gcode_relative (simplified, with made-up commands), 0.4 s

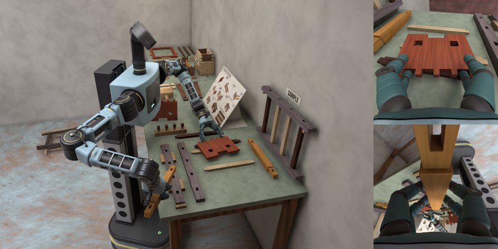R 280 -442 148, -1 44 -90, -100 2 2, 23, tips 18 -19 130, 19 20 130, -19 20 130, -19 -19 130. L 403 152 53, 53 -73 -44, -81 -59 0, 103, tips 19 60 131, 19 -60 131, -19 -60 131, -19 60 131. Base. Camera 596 -1245 1010, -20 82 -53, 97 24 0

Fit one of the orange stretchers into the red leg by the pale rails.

T1 G91 G1 X0.0 Y0.0 Z0.0 A0.0 B0.0 C0.0 S8.4
T2 G91 G1 X0.1 Y-0.4 Z-0.6 A0.0 B0.0 C0.0 S102.5
T2 M100 (index) 0.0 1.6 0.0
T2 M100 (ring) 0.0 -1.6 0.5
